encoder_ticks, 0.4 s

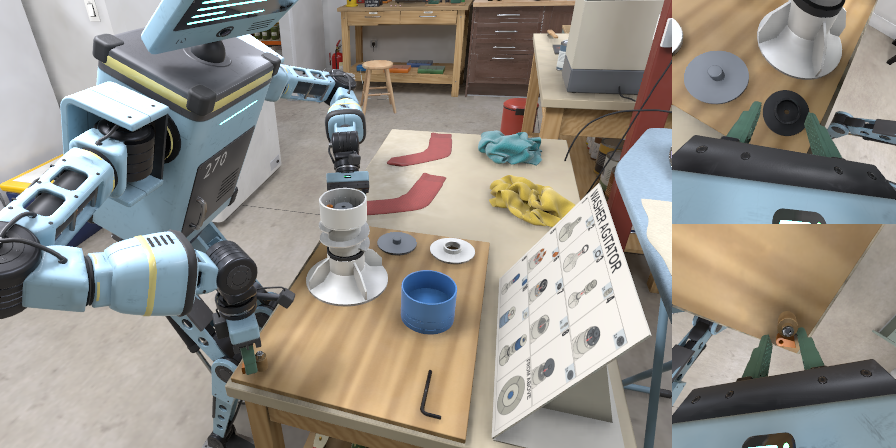R joints 96 83 -98 132 -112 71 15, 321 -368 794, 0 0 -100, 61 -79 0, 36. L joints 84 63 -90 133 -124 35 4, 371 118 825, 23 -66 -72, -95 -33 0, 62. Torso joints 409. Camera 698 -890 1443, -29 81 -51, 95 31 -5
3139,2994,929,3552,773,2856,2221,36,3003,2764,1022,3564,639,2449,2092,62,409

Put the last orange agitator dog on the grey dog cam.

3139,2993,930,3552,773,2857,2223,23,3003,2764,1022,3564,640,2448,2091,62,409
